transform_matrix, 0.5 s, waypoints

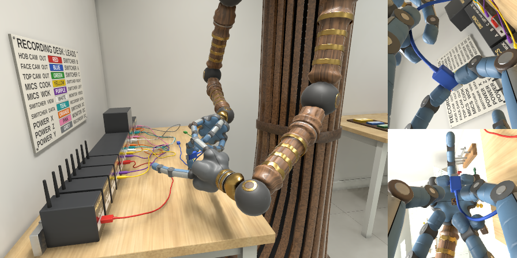R 436 -2 182, 84 52 -17, -48 56 -68, 32, tips 0 -28 179, 29 0 179, -9 23 177, -28 0 179. L 510 23 163, -1 -100 6, -8 -6 -100, 16, tips 0 18 161, 90 24 184, 0 -17 162, -115 0 177. Base. Camera 885 628 436, -53 -81 -25, -83 56 -3
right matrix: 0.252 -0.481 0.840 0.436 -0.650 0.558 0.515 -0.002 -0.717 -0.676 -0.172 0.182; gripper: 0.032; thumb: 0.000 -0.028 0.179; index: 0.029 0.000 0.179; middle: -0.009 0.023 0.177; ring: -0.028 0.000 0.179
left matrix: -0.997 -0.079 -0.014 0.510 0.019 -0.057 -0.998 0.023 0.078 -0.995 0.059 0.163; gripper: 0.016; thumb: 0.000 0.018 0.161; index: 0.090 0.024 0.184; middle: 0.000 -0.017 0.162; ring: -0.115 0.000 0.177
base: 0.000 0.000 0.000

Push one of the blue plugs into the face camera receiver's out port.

right matrix: 0.255 -0.458 0.852 0.440 -0.657 0.564 0.500 0.000 -0.709 -0.687 -0.157 0.176; gripper: 0.069; middle: 0.009 0.061 0.185; ring: -0.028 0.000 0.178
left matrix: -0.990 -0.140 0.012 0.506 -0.003 -0.069 -0.998 0.018 0.141 -0.988 0.068 0.166; gripper: 0.001; thumb: 0.000 0.013 0.158; index: 0.116 0.000 0.177; middle: 0.000 -0.009 0.156; ring: -0.116 0.000 0.177
